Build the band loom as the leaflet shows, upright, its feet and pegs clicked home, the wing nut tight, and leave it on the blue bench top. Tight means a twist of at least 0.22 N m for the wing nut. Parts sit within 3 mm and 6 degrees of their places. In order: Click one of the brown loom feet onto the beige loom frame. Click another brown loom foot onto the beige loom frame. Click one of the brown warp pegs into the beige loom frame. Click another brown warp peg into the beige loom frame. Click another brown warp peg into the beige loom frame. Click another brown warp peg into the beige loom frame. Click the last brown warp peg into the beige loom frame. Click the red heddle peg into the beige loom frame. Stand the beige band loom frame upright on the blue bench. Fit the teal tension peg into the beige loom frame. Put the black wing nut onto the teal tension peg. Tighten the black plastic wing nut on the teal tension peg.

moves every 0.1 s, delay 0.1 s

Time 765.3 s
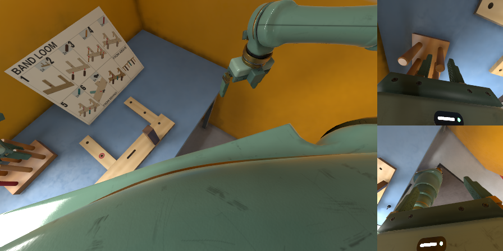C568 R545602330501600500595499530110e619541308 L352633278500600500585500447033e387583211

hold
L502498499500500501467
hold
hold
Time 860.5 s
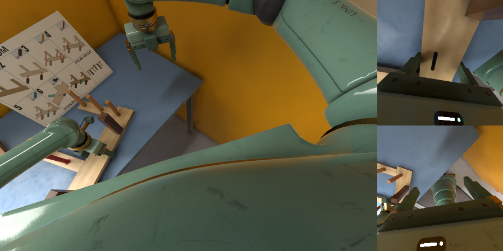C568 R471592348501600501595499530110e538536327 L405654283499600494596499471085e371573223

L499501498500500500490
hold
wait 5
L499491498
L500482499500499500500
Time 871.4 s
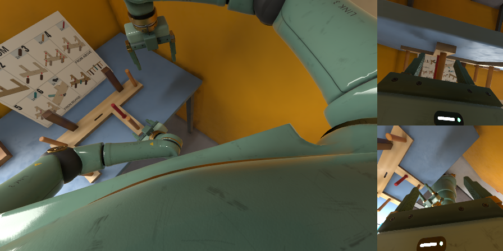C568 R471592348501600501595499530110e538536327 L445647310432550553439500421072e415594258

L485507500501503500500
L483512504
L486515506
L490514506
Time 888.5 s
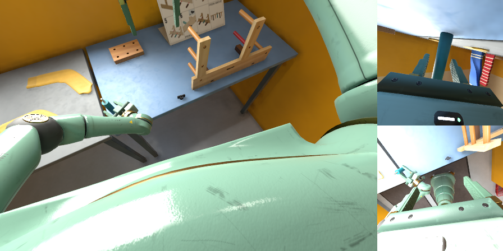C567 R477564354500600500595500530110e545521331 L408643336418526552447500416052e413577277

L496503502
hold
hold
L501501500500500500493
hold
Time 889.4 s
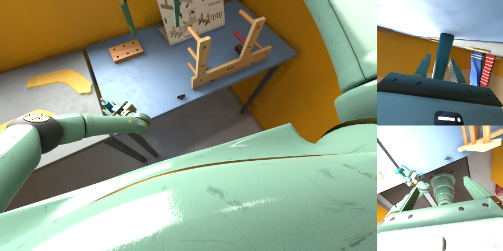C567 R477564354500600500595500530110e545521331 L406644337418526552446500416030e413577277

L500501499500500500490
L500501499500500500490
L500501500500500500490
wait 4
R502509500500504500460 L500494500
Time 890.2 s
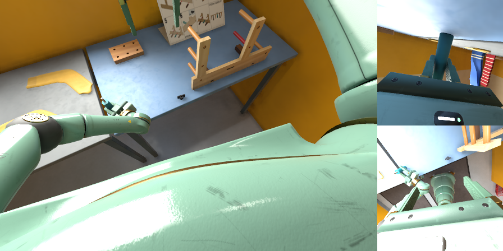C567 R477564354500600500595500530110e545521331 L406644337418526552446500416026e413577277

R504520500500509500460 L501487500
R506535501500516500460 L500481500
R508547501500522500480 L500480500
R510556502500527500500 L499484500
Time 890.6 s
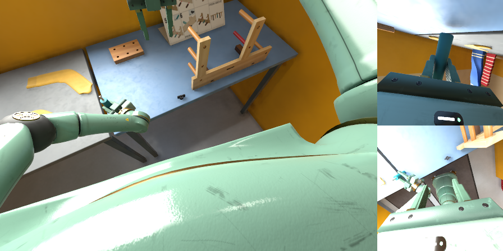C567 R478575355500600500599500513050e548527332 L407637337419526552446500416026e408574277

R511561502500530500500 L500491501
R511563502500531500500 L500496501
R511564502500531500500
R511564502500531500500
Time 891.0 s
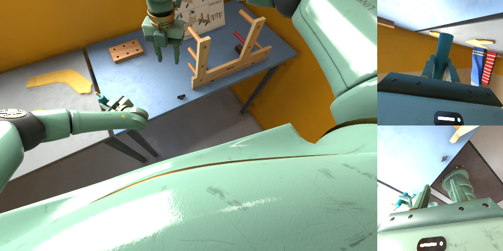C567 R482597356500600500597500475050e551536333 L407634337418526552446499416026e407573277

R511563502500531500500
R511560502501530500500
R510557502501528500500
R508549502501524500500
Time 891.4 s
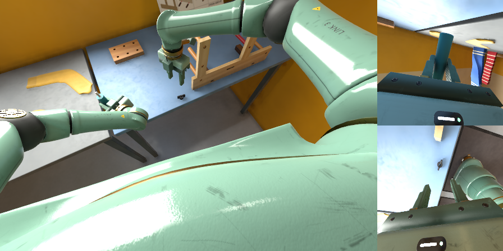C567 R487623357500600500576500435050e551549331 L407634337418526552446499416026e407573277

R506541502501519500500
R504532501501513500500
R503526501500508500500
R501519500500504501500
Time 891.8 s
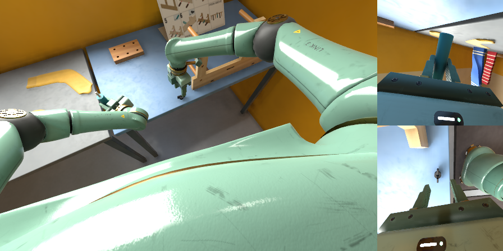C567 R490643358501600500553500415050e549560328 L407634337418526552446499416026e407573277

R500513500
R500507500
hold
R500502500
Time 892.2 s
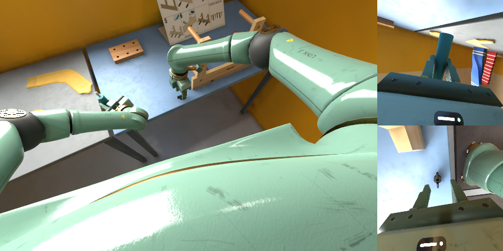C567 R490647358500600500551500414050e548563327 L407634337418526552446499416026e407573277

hold
hold
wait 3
R501501502
hold
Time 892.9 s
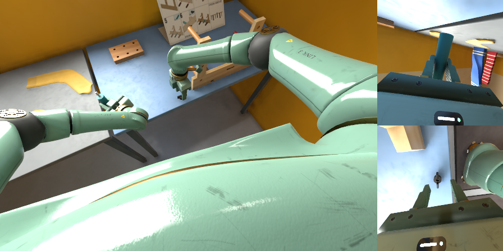C567 R490647358500600500552500414050e548563327 L407634337418526552446499416026e407573277

hold
hold
R499505503
R499511507500501499500
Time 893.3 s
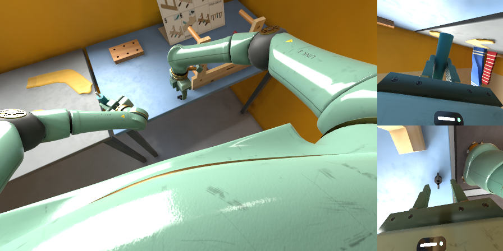C567 R491648359500600500552500414050e548563327 L407634337418526552446499416026e407573277

R499517505
R500519502
R500517500501500501500
R501512500
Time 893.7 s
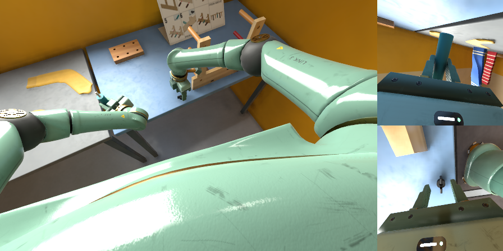C567 R491654361501600500551499414050e544568324 L407634337418526552446499416026e407573277

R500506500
hold
hold
R500501500500500500493
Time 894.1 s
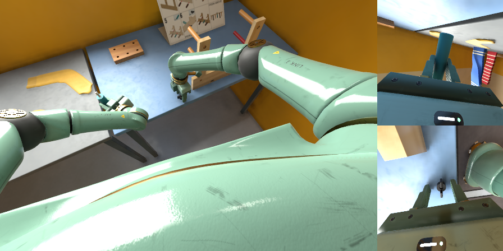C567 R491656361500600500551500414050e543568324 L407634337418526552446499416026e407573277

hold
hold
hold
R500501499500500500460
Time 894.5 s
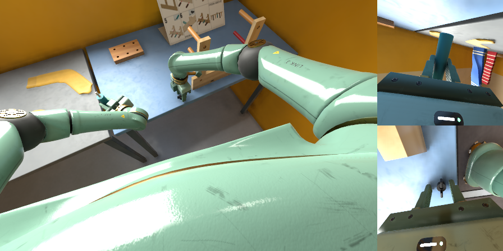C567 R491656361500600500551500414043e543569324 L407634337418526552446499416026e407573277

R500501499500500500460
R500501500500500500490
R500501500500500500490
R500501500500500500490
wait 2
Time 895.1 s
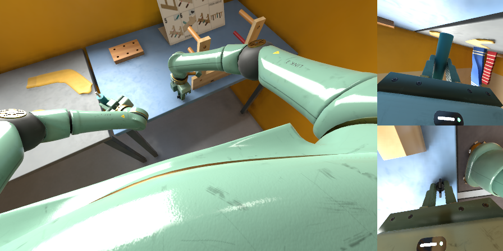C567 R491656361500600500551500414020e543569324 L407634337418526552446499416026e407573277

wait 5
R500491500 L496493502498500497500e490485503
R500481499 L491484504495500492500
R500473498502498502500 L485472507492499486500
R499471494503495506500 L480463510489499482500
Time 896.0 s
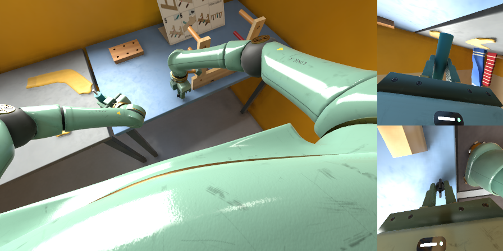C567 R490652360500600500551500414020e545566325 L405630338420532551446499416026e403567278

R499471489506490512500 L477455512487500480500
R498473483509486517500 L477451512486500478500
R497471478513483521500 L478449512486500477500
R496466476517481524500 L478449512486500477500
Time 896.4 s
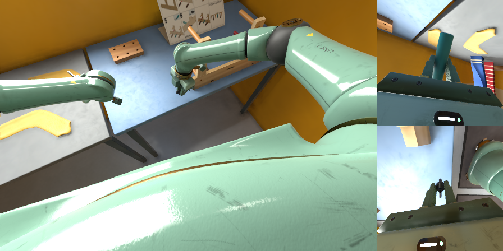C567 R490640356484598509560517422020e562560329 L396613342433561542447499415026e387547273

R496464475519481524500 L478451511486500478500
R496463475521481523500 L480453511487500479500
R496462475523482522500 L483460509489500482500
R496462474525484522500 L487469506492500486500
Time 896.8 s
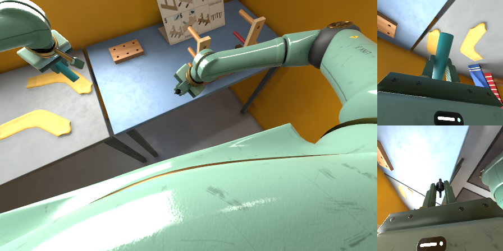C567 R488623345446580527566560455020e589560321 L386589348460588525446500416026e381531267

R497461474527486522500e537514472 L492480504495500491500
R498460475528488521500 L495488502497500495500
R499460475529489520500 L497495501
R499462476529491519500 L499499500
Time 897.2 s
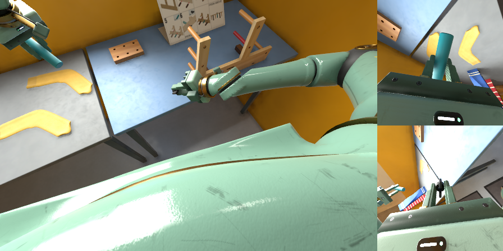C567 R487606335421547538550587496020e603568309 L383581349472594518446500416026e381529268

R500466478527494517500e517531460
R500470481524497515500e512534457
R501476485520499512500e506530460
R501482488516499510500e503525466
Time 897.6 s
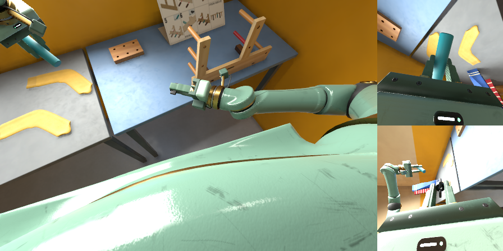C567 R487592326410514542529590533020e608580292 L383581349472594518446500416026e382529268

R501489492511500507500e501517476
R501495496507500504500e500510485
R501499498
hold
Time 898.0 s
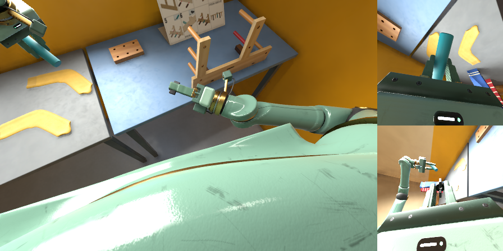C567 R487587322409500542522586545020e608585285 L383581349471594518446500416026e382529268

hold
hold
R500501500
B500500499
B504496493
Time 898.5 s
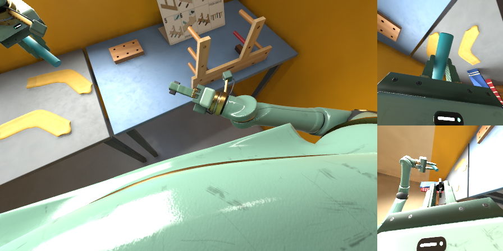C567 R487587322409500542522586545020e608585285 L383581349471594518446500416026e382529268

B510490482
L502501502499500500500 B516484471
B519481463
B521479461
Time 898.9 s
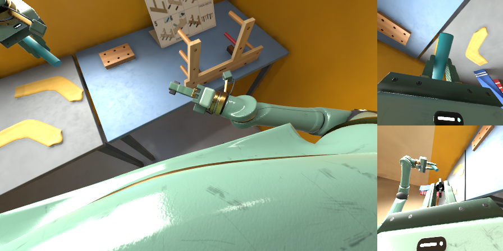C567 R487587322409500542522586545020e607585285 L383581349472594518446500416026e381529265

B519480464
B515485472
B509491483
B505495491
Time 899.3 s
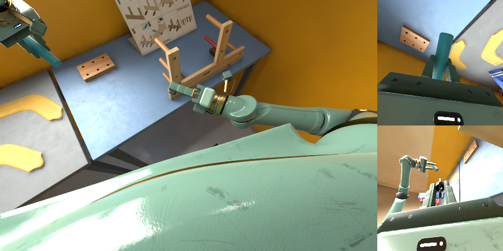C568 R487587322409500542521587545020e607585284 L382581349471594517446499416026e381529267

B507495488
B513492479
B518488470
B522485464
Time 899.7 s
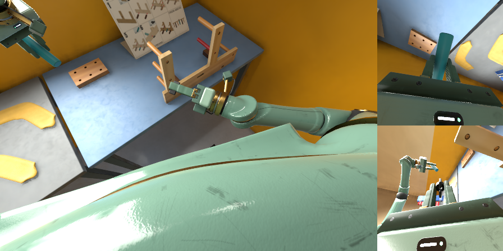C567 R487587322409500542522586545020e609585285 L383581349472594518446500416026e382529269

B523484463
B520485466
B516489473
B510493483
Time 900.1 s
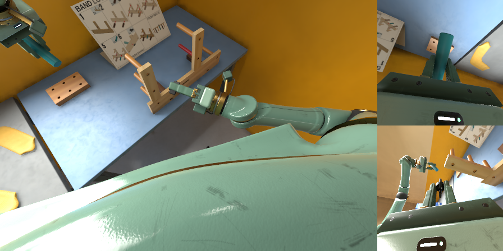C567 R487587322409500542521587545020e608585285 L383581349471594517446499416026e381529268

B505497492
B506497491
B512495483
B517491474
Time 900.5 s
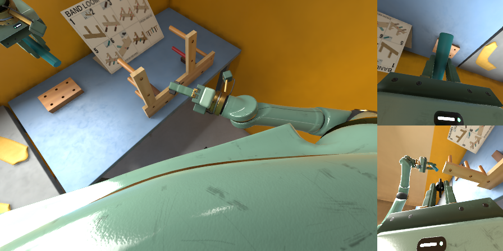C567 R487587323409500542522586546020e608585286 L383581350472594518446500416026e382529268

B521489468
B523488465
B523489466
B520491470
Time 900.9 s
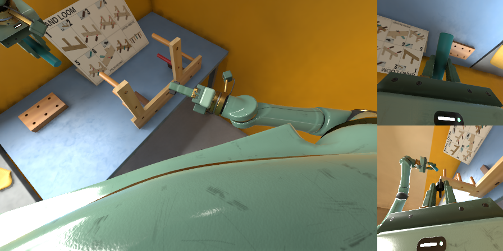C567 R487587322409500542521586545020e608585285 L383581349472594518446500416026e382529268

B515493477
B508495487
B504498494
B506498492
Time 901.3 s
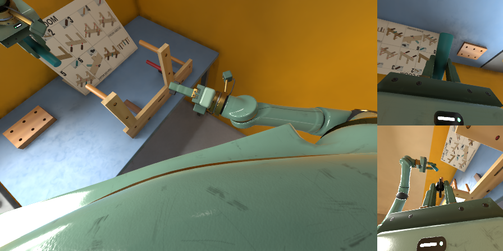C567 R487587322409501542522586545020e609585285 L383582349472594518446499416026e382529268

B512496484
B517494476
B521493470
B522493468
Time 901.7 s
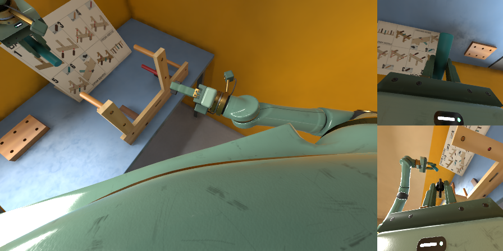C568 R490587322409501542522586545020e614584283 L385582349472594518446500416026e387528264

B523493467
R513501496 B521494470
R507504501500501501500 B517495476
R503504501 B512498484
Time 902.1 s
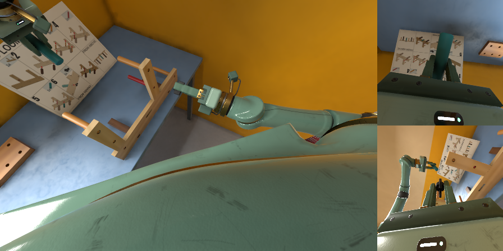C568 R492587321409501542522586545020e617583279 L388581348471594518446499416026e388526267

hold
R507502497
hold
R505503501
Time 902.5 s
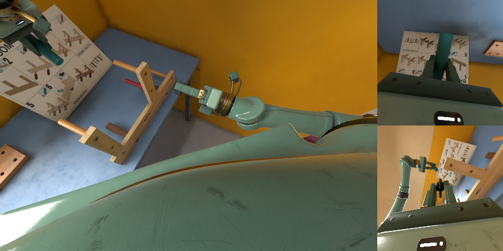C568 R493587321409501543522586546020e618583280 L388581348472594518446500416026e388526268

hold
hold
hold
hold
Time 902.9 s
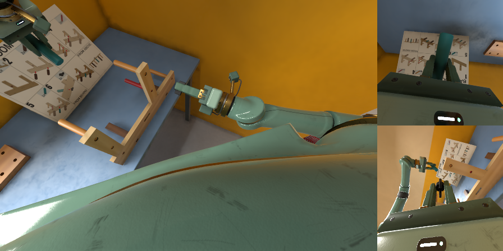C568 R493587321409501543522586545020e618583279 L388581348472594518446500416026e388526267

R505503500
hold
L502500498
L504499497501497500500
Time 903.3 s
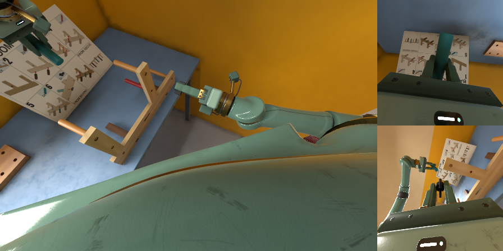C568 R493587321410501543522586545020e618583279 L388581348472594518446500416026e388526267

L506500497502493499500
L509500498503487498500
L513501497504481497500
L517501496506474497500
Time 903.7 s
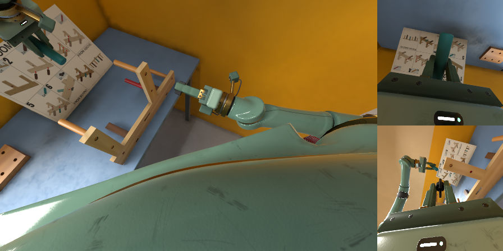C568 R493587321410501543522586545020e618583279 L390581348471594517459504409026e389526268

L519502495508469496500
L521502496508467496500
L522503496508466496500
L523502496509465496500
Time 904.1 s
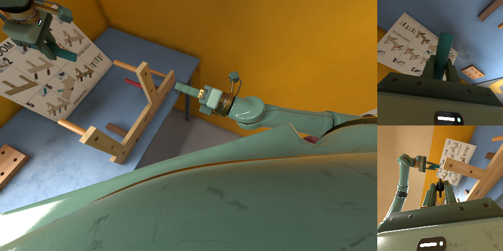C568 R493587321410501543522586545020e618583279 L398582346469594514509517402026e392523271

L525502496509465496500
L525504495509466496500e507496507
L525505496510466496500
L525506497510466496500
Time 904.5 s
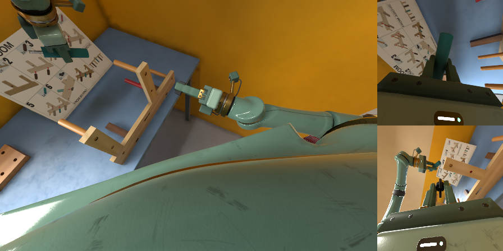C568 R493587321410501543522586545020e618583279 L406584345468594511551527418026e395520273

L525507496510466496500
L524509496511466496500
L522511496513466496500
L518512496513466495500
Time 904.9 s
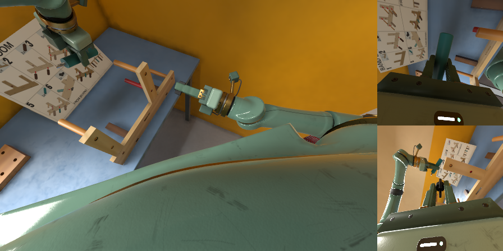C568 R493587321410501543522586545020e618583279 L415587344468594511584534458026e400517277

L516513495513467494500
L513515495514468493500
L511516495514468493500
L509517494514467493500
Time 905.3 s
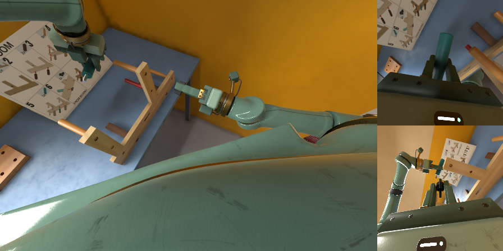C568 R493587321409501543522586545020e618583279 L421593342470594515595529509026e401517278

L508517493513467492500
L507517493513468491500
L506516494513468491500e488508492
L505516494512470491500e488508492
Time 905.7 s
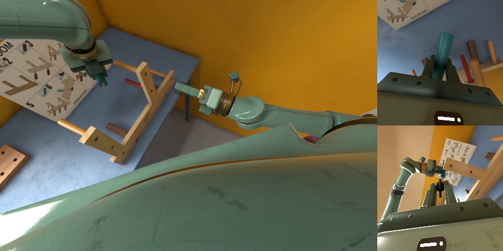C568 R493587321409501542522586545020e618583279 L423601340473594520582512556026e400518277

L505515494511472492500
L504515494510476493500
L504515495508481495500
L503517496507486497500
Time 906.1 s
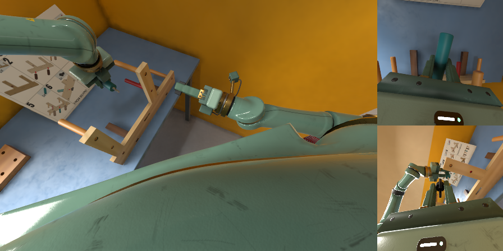C568 R493587321409501543522586545020e618583279 L424608338475594525552491585026e399521277

L503519497506490500500
L504521497504494502500
L504521498503498503500e494524498
L503521498503499504500e490531495
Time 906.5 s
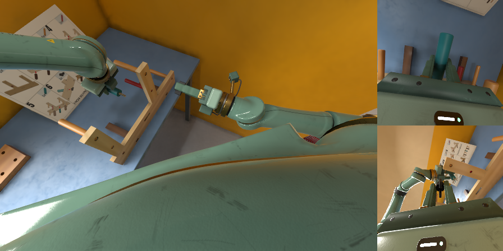C568 R493587321410501543522586545020e618583279 L424616337471592528544487589026e400525279

L502521498502500505500e492533495
L502519498502500505500e495526496
L503514499e496517496
L503509498501500502500
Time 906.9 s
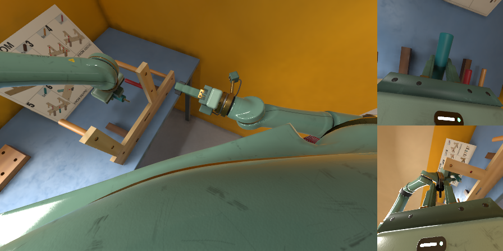C568 R493587321410501543522586545020e618583279 L425625337466589531544486589026e401537280

L503504499
hold
L502501499
hold
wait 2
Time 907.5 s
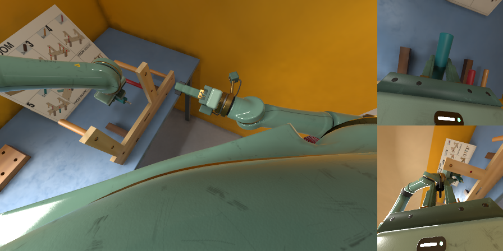C568 R493587321410501543522586545020e618583279 L425626337465588531544486589026e401538280

hold
hold
L504499498
hold
hold
L503500499
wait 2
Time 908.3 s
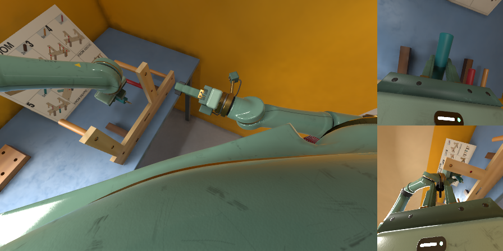C568 R493587321410501543522586545020e618583279 L425626337465588531544486589026e402537280

L504506498e490512492
L505513497501500501500e491522491
L507519495
L509521495
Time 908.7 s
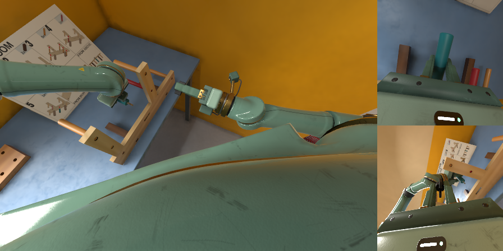C568 R493587321409501543522586545020e618583279 L427630336464588532544486589026e402543280

L510521495
L509520496
L507516497
L506512497e495515493
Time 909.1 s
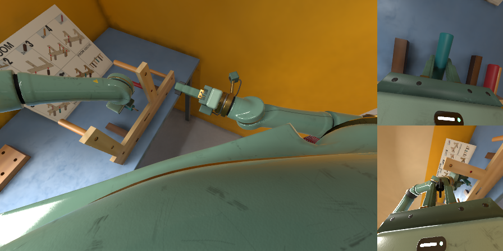C568 R493587321410501543522586545020e618583279 L429638335464588532544486588026e404548281

L505510497e493516491
L504509497e492515490
L503508498e493510492
L503507498
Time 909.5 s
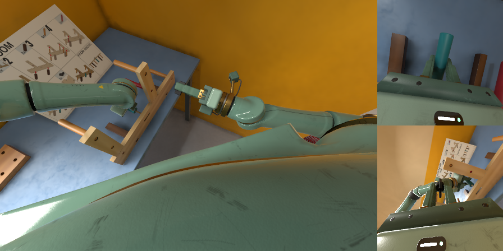C568 R493587321409501543522586545020e618583279 L431642334464588532544486588026e405554280

hold
L503502499
hold
L502501499
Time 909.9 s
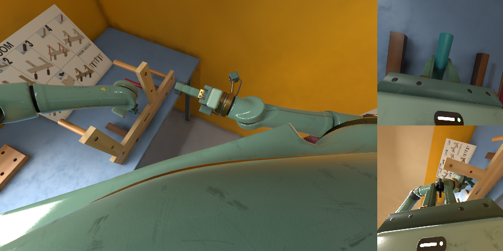C568 R493587321409501543522586545020e618583279 L431643334464588532545486588026e406556279

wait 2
L504500497
L506500497500499501500
L507500497
L506500497
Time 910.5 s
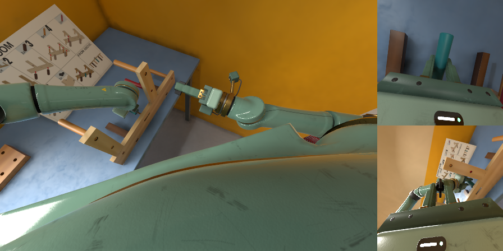C568 R493587321409501543522586545020e618583279 L432643334464588532544486589026e406556280

L506500497
L505500497
L504500498500500499500
L503500498499500497500
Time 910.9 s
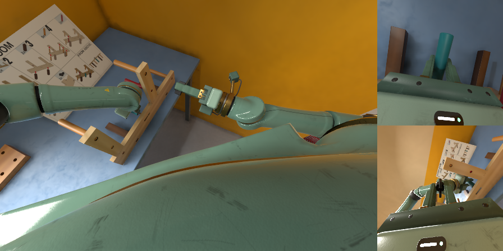C568 R493587321409501543522586545020e618583279 L434643333463587532544486589026e407556280

L504503498497500493500
L504507498495500489500
L503509498495500488500
L503508498496500489500
